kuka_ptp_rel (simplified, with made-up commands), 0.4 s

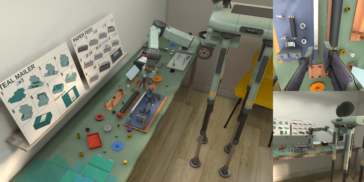R joints -2 107 -86 110 -82 91 23, 505 393 896, 17 1 -98, 98 0 17, 20. Torso joints 617. Base. Camera 16 1574 1826, 34 -72 -61, -91 -42 0

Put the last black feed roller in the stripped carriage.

PTP_REL {A1 17.12, A2 -3.94, A3 2.19, A4 3.87, A5 2.48, A6 -0.70, A7 -12.95}
